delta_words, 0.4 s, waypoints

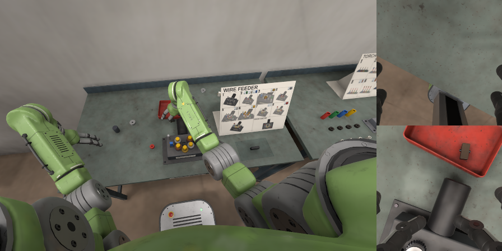R -66 673 484, -12 97 23, 87 -1 49, 126, tips 18 -75 146, 18 72 147, -18 25 146, -18 -25 147. L -472 620 253, 0 100 0, 80 0 61, 126, tips 18 74 147, 18 -74 147, -18 -74 147, -18 74 147. Base. Head -8 58. Camera 825, 0 85 53, 100 0 0

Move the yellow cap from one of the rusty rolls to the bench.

R left 2 near 77 tipnear 7 ccw 5 tipright 4t500500500i500500500m500500500r500500500 L right 0 B500500500 E499499
